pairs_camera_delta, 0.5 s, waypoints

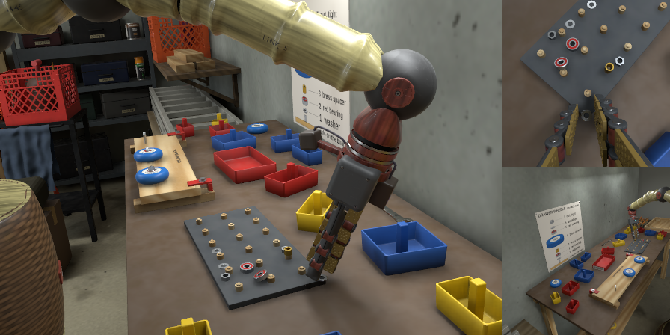R 101 137 679, -27 84 47, 46 -31 83, 23. Base. Camera 387, -7 -95 -31

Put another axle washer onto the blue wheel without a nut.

position x=+1 y=+9 z=+3 rotation rx=+0.1 ry=+0.8 rz=+0.2 grip=-11 | base forward=+0 left=+0 turn_left=+0.0
